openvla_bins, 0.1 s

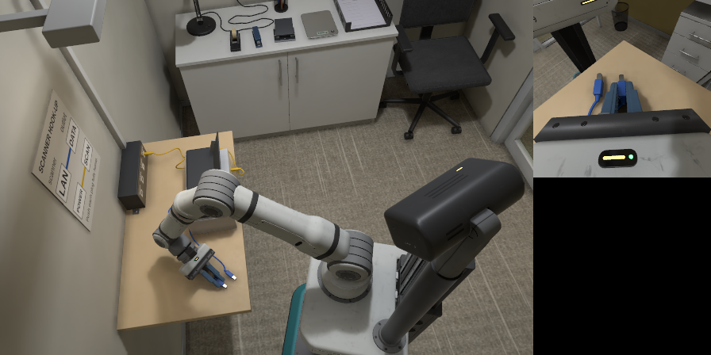R -153 333 1274, 70 70 17, -59 69 -42, 12. Base. Camera 1246, -7 -56 -83

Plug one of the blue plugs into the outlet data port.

127 124 122 128 128 128 1 128 128 128
